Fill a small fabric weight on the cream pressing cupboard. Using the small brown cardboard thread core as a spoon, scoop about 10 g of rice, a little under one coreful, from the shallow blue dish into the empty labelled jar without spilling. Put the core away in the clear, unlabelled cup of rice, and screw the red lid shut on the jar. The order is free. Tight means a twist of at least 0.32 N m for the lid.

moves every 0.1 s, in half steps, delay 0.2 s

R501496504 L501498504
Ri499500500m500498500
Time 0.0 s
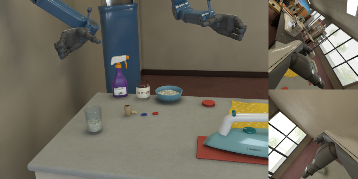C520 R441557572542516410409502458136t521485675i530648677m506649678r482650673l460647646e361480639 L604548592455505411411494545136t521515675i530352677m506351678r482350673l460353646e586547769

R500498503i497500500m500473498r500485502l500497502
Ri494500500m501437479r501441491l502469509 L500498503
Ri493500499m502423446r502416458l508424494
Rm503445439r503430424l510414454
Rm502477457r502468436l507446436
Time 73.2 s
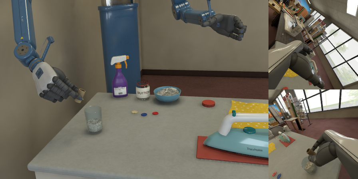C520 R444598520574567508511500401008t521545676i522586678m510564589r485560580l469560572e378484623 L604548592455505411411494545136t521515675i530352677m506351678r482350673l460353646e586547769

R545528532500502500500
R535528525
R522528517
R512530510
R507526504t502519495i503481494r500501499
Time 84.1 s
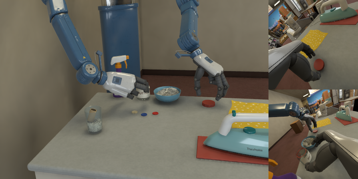C520 R500619591538557573589500454090t521511676i534622678m509622678r486557594l469556585e409502616 L587628577500600500421500561078t521483677i534384678m509384678r486443594l469445585e583527701

R516528534t500508500i499495500m500496500r500500497l501500498 L500516494t500490500i500505500m500504500r500499497l501500498e487480466
R520534544t500502500i500499500m500499500r500500499l501500500 L500518494t500497500i500503500m500503500r500499500l501500500e488476462
R520532541t500501500i500498500m500499500 L503516497t500494500i500504500m500504500r500500499l501500500e489476466
R518526539m500498500r500500501l500500501 L500514500499500501500t500502500i500501500m500501500r500500501l500500501e487478471
R518520536m500498500 L501514501e486480474
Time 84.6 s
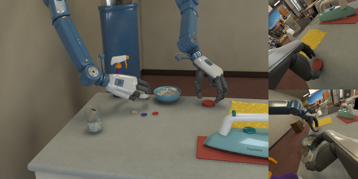C520 R502624596538557573589500454082t522516677i534618678m509620678r486557593l470556584e411505618 L587631575500600500421500561069t522477677i533387678m509387678r486442592l470445584e582525698

R515514533499500501500 L500510503r500500501e486482474
R512512530 L500510503e486484474
R512508527 Le486486480
R512506524
R508500517
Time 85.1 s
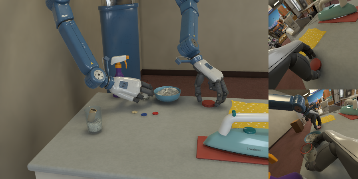C520 R507630605538557573589500454082t522515677i534618678m509618678r486557594l470555585e412509620 L587635574500600500421500561069t521479677i533388678m509388678r486443594l470445585e581522693

hold
hold
Rt500502500i500498500m500498500
Rt500505500i500495500m500495500
Ri500495500
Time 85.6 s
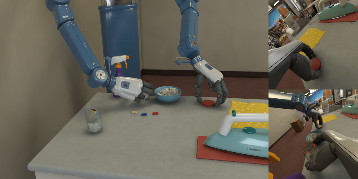C520 R508630607538558573589500454082t522515677i534618678m509618678r486557594l470555585e412510621 L587635574500600500421500561070t521479677i533388678m509388678r486443594l470445585e581522693

Rt500505500i500495500m500495500
Rt500504500i500495500m500495500
Rt500504500i500495500m500495500
Rt500504500i500495500m500495500
Rt499500500i499500500m501500500
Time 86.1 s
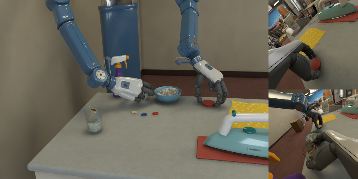C520 R508630607538558573589500454069t522521677i534611678m509611678r486557594l470555585e412510621 L587635574500600500421500561070t521479677i533388678m509388678r486443594l470445585e581522693

Rt500514499i499495500m500495499r500501498l501500498
Rt502528495i499488498m500488497r500500496l501500496
Rt503538492i499482497m499482495r500500496
Rt503536492r500500496l501501496
Rt503537491i498479496m499480494r500500496l501501496
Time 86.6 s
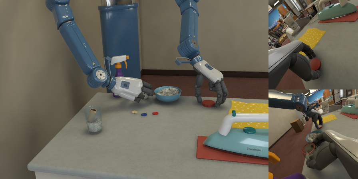C520 R508630607538558573589500454063t521524676i534609678m509609678r486557591l470556582e412510621 L587635574500600500421500561070t521479677i533388678m509388678r486443594l470445585e581522694

Rr500501496
Rr500501496l500501497
Rr500501496l500501497
hold
Rr499501497l500501497
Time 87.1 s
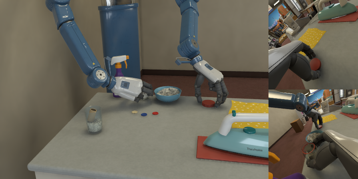C520 R508630607538558573589500454063t522524677i533608678m509608678r486558585l470557577e412510621 L587635574500600500421500561070t521479677i533388678m509388678r486443594l470445585e581522694

hold
Rm499480495r499502498l500501498
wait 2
Rt503538491r500502498l500501499
hold
R500498503 L501496504
hold
L501496507
L500496506
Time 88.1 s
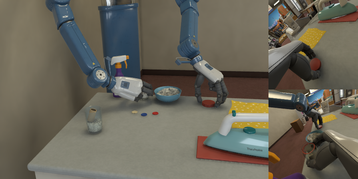C520 R508630607538558573589500454063t522524677i533608678m509608678r486561579l469560572e412510621 L587635574500600500421500561070t521479677i533388678m509388678r486443594l470445585e581522694

hold
hold
R493498493500508500500 Lt500496500i500504500m500503500
R486496480500516500500 L501498504t500495500i500505500m500505500
R481496471500522500500 Lt500495500i500505500e493486481
